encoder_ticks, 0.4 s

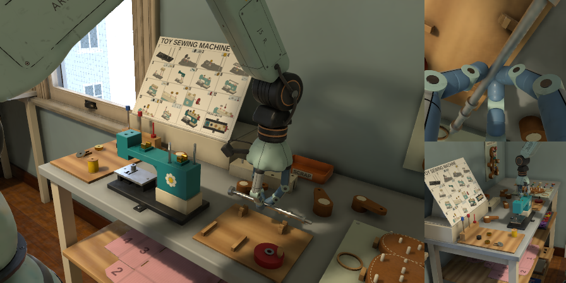R joints 19 35 101 4 36 -21, 464 -171 50, 0 -1 -100, 100 -1 0, 5, tips 0 -17 147, 7 4 145, -5 4 146. Torso joints 271. Base. Camera -125 -429 435, 76 53 -37, 58 -81 5
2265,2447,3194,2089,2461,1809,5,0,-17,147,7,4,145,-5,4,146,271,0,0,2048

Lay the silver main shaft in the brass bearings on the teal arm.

2269,2348,3183,2083,2572,1814,0,0,-6,141,-3,-2,139,6,-3,139,271,0,0,2048
